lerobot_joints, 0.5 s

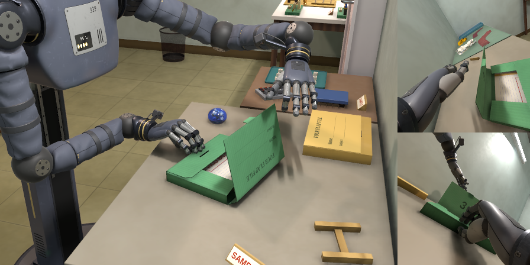R joints 5 2 -81 92 -87 -82 92, 377 98 787, 83 1 -56, 56 -4 83, 12, tips 15 36 122, 21 62 126, 4 65 126, -12 64 122, -27 58 109. L joints 52 41 -42 83 97 -68 -40, 591 168 917, 0 -28 -96, -42 87 -26, 7, tips 65 -95 80, 23 -79 105, 4 -154 102, -18 -145 97, -40 -123 85. Torso joints 654. Base. Camera 925 -851 1392, -44 78 -45, 87 50 0
{"right_j1.pos": 5.4, "right_j2.pos": 2.5, "right_j3.pos": -80.5, "right_j4.pos": 92.3, "right_j5.pos": -86.9, "right_j6.pos": -81.6, "right_j7.pos": 91.9, "right_grip.pos": 13, "right_thumb_x.pos": 15.0, "right_thumb_y.pos": 36.4, "right_thumb_z.pos": 122.4, "right_index_x.pos": 21.3, "right_index_y.pos": 62.4, "right_index_z.pos": 125.7, "right_middle_x.pos": 4.0, "right_middle_y.pos": 64.8, "right_middle_z.pos": 126.0, "right_ring_x.pos": -12.0, "right_ring_y.pos": 63.7, "right_ring_z.pos": 121.7, "right_little_x.pos": -27.5, "right_little_y.pos": 57.6, "right_little_z.pos": 109.3, "left_j1.pos": 51.7, "left_j2.pos": 41.4, "left_j3.pos": -41.7, "left_j4.pos": 82.8, "left_j5.pos": 96.9, "left_j6.pos": -68.0, "left_j7.pos": -40.2, "left_grip.pos": 7, "left_thumb_x.pos": 64.8, "left_thumb_y.pos": -94.5, "left_thumb_z.pos": 79.6, "left_index_x.pos": 22.7, "left_index_y.pos": -78.7, "left_index_z.pos": 104.8, "left_middle_x.pos": 4.4, "left_middle_y.pos": -153.7, "left_middle_z.pos": 102.0, "left_ring_x.pos": -17.5, "left_ring_y.pos": -144.9, "left_ring_z.pos": 97.4, "left_little_x.pos": -39.9, "left_little_y.pos": -122.7, "left_little_z.pos": 84.8, "t1.pos": 653.5, "forward.pos": 0.0, "left.pos": 0.0, "turn_left.pos": 0.0}

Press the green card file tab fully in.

{"right_j1.pos": 5.5, "right_j2.pos": 2.6, "right_j3.pos": -80.3, "right_j4.pos": 89.8, "right_j5.pos": -86.5, "right_j6.pos": -81.0, "right_j7.pos": 94.3, "right_grip.pos": 0, "right_thumb_x.pos": 15.3, "right_thumb_y.pos": 36.7, "right_thumb_z.pos": 122.8, "right_index_x.pos": 20.8, "right_index_y.pos": 56.1, "right_index_z.pos": 124.4, "right_middle_x.pos": 3.9, "right_middle_y.pos": 60.4, "right_middle_z.pos": 124.7, "right_ring_x.pos": -12.1, "right_ring_y.pos": 63.2, "right_ring_z.pos": 121.7, "right_little_x.pos": -27.5, "right_little_y.pos": 57.0, "right_little_z.pos": 109.3, "left_j1.pos": 30.5, "left_j2.pos": 53.1, "left_j3.pos": -37.5, "left_j4.pos": 104.3, "left_j5.pos": 94.5, "left_j6.pos": -49.7, "left_j7.pos": -28.1, "left_grip.pos": 7, "left_thumb_x.pos": 64.1, "left_thumb_y.pos": -94.8, "left_thumb_z.pos": 79.7, "left_index_x.pos": 22.8, "left_index_y.pos": -79.3, "left_index_z.pos": 104.7, "left_middle_x.pos": 4.4, "left_middle_y.pos": -153.2, "left_middle_z.pos": 102.4, "left_ring_x.pos": -18.3, "left_ring_y.pos": -144.3, "left_ring_z.pos": 97.7, "left_little_x.pos": -39.8, "left_little_y.pos": -122.6, "left_little_z.pos": 84.9, "t1.pos": 653.0, "forward.pos": 0.0, "left.pos": 0.0, "turn_left.pos": 0.0}
